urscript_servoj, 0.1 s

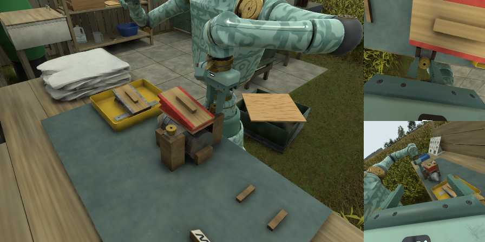R joints 55 36 -22 124 -96 77 -32, 402 -58 1236, 5 98 -21, 99 -8 -13, 110. L joints 27 91 -17 119 -124 112 4, 356 439 1033, 0 -1 -100, 21 -98 1, 27. Torso joints 340. Base. Camera 683 891 1397, -35 -71 -61, -90 44 0
servoj([0.9608, 0.6303, -0.3781, 2.1583, -1.6782, 1.3464, -0.5648]) # right
rq_move(0) # right
servoj([0.4757, 1.5944, -0.2954, 2.0835, -2.1614, 1.9634, 0.0771]) # left
rq_move(193) # left
set_torso([0.340])
set_base([0.000, 0.000, 0.0000])

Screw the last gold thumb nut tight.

servoj([0.4583, 1.6024, -0.2814, 2.0864, -2.1521, 1.9476, -0.2965]) # left
rq_move(217) # left
set_base([0.000, 0.000, 0.0001])
